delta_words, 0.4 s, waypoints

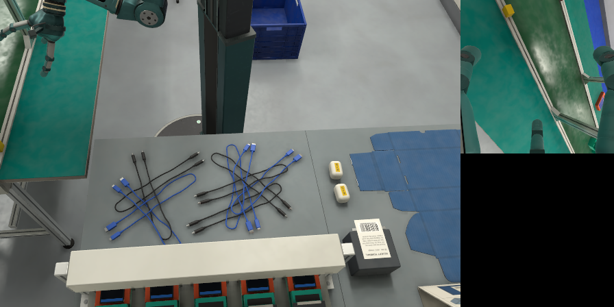R -573 824 861, -69 71 -17, -55 -35 76, 148, tips 0 -84 153, 73 42 153, -73 42 153. Base. Camera 1086, 4 85 52, 100 -4 0

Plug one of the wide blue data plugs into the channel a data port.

R down 1 near 2 tipaway 0t500500500m500500500 B501500610
